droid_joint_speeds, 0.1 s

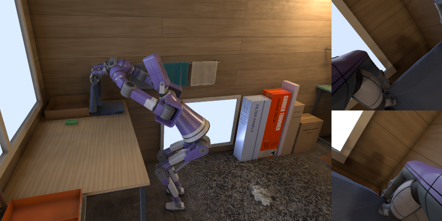R joints 148 34 -79 54 77 -59 15, 767 -240 302, 41 6 -91, 90 12 42, 2, tips 15 35 124, 22 51 126, 3 52 125, -13 48 122. L joints 152 -4 -80 51 50 -82 61, 707 -67 301, 41 6 -91, -90 -12 -41, 3, tips 15 -32 125, 22 -50 126, 2 -50 127, -13 -47 122. Torso joints 253. Base. Camera 26 1645 837, 5 -91 -40, -100 -6 2

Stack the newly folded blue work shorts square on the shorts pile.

[-0.04, -0.01, 0.06, -0.19, 0.07, 0.04, -0.22, 1.00, 0.000, 0.000, 0.000, 0.000, 0.000, 0.000, 0.000, 0.000, 0.000, 0.000, 0.000, 0.000, -0.03, -0.14, -0.01, -0.21, -0.05, 0.18, 0.00, 1.00, 0.000, 0.000, 0.000, 0.000, 0.000, 0.000, 0.000, 0.000, 0.000, 0.000, 0.000, 0.000, 0.000, 0.000, 0.000, 0.00]
